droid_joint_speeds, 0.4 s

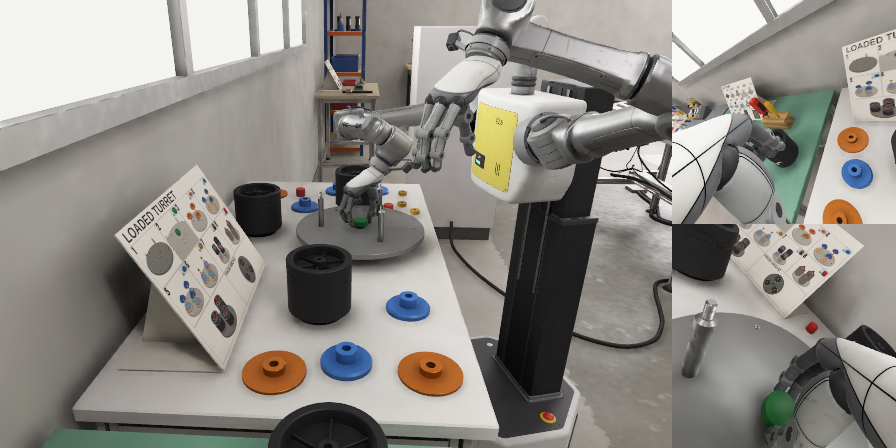R joints 74 35 -64 118 -133 94 -97, 508 19 65, 0 0 -100, 99 15 0, 35, tips 14 24 134, 25 75 135, 7 74 135, -11 47 60. L joints 56 109 -28 115 86 -89 61, 507 550 384, 0 0 -100, -84 -55 0, 104, tips 9 10 133, 25 -112 135, 7 -113 135, -11 -113 131. Torso joints 669. Base. Camera 815 1242 568, -18 -91 -38, -98 19 0

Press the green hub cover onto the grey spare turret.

[0.05, 0.01, 0.04, 0.03, 0.05, 0.05, 0.02, 0.81, 0.000, 0.000, 0.000, 0.000, 0.000, 0.000, 0.000, 0.000, 0.000, 0.000, 0.000, 0.000, 0.00, 0.03, 0.00, 0.02, 0.02, 0.02, 0.01, 0.00, 0.000, 0.000, 0.000, 0.000, 0.000, 0.000, 0.000, 0.000, 0.000, 0.000, 0.000, 0.000, 0.001, 0.000, 0.000, 0.000]
